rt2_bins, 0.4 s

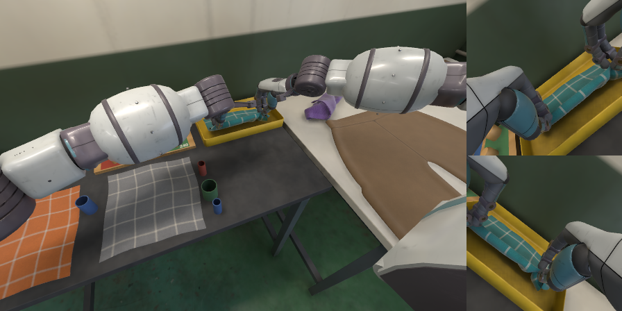R 705 -476 61, 18 1 -98, 98 0 18, 0, tips 23 53 152, 29 72 153, 6 61 152. L 739 -298 59, 16 -7 -98, -92 34 -17, 0, tips 20 -46 153, 29 -57 153, 6 -60 153. Head -32 49. Camera 219 -41 530, 56 -35 -75, -52 -85 0

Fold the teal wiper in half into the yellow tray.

0 120 130 119 129 139 128 255 128 128 128 128 128 128 128 128 128 120 130 119 132 138 128 255 128 128 128 128 128 128 128 128 128 128 128
